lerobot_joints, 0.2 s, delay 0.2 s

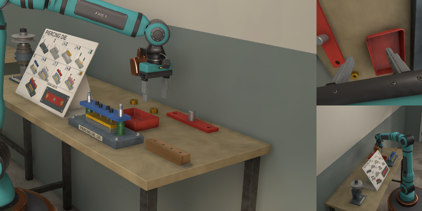R joints 43 0 107 0 73 -123, 491 -399 108, 0 0 -100, -99 16 0, 72. Base. Camera -795 -1626 590, 70 66 -28, 69 -72 3
{"j1.pos": 42.8, "j2.pos": 0.3, "j3.pos": 107.1, "j4.pos": 0.1, "j5.pos": 72.6, "j6.pos": -123.4, "grip.pos": 65, "forward.pos": 0.0, "left.pos": 0.0, "turn_left.pos": 0.0}

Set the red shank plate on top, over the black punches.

{"j1.pos": 40.7, "j2.pos": 10.7, "j3.pos": 96.9, "j4.pos": 0.1, "j5.pos": 72.2, "j6.pos": -121.2, "grip.pos": 65, "forward.pos": -0.2, "left.pos": 0.1, "turn_left.pos": 0.0}
